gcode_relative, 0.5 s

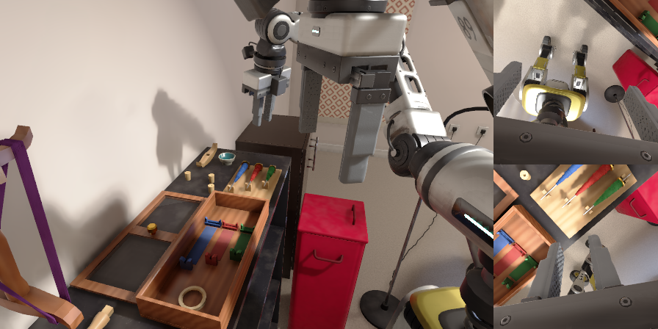R 331 -424 236, 5 -19 -98, -79 -60 7, 28. L 341 -22 346, 0 0 -100, 0 -100 0, 110. Base. Camera 464 246 469, -12 -88 -47, -99 14 0

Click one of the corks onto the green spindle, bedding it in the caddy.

T1 G91 G1 X-8.9 Y-17.2 Z-50.2 A-2.4 B-2.7 C-20.0 S28.0
